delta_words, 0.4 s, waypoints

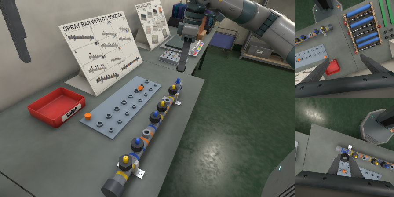R 171 304 625, 0 100 0, -27 0 -96, 33. L -257 150 239, 0 100 0, -63 0 -78, 128. Base. Camera 470, 6 61 79, 99 -10 0

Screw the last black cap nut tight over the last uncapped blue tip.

R right 0 ccw 4 close 10 L right 0 tipaway 0 B500500500
